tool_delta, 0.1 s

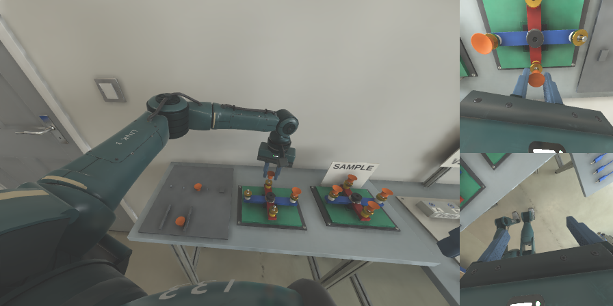R 380 248 70, 0 100 0, 91 0 -42, 110. L 149 402 395, -2 100 0, -94 -2 34, 27. Base. Camera 506, 0 61 80, 100 0 0

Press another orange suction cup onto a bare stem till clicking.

L500500500500500500496 B500500500
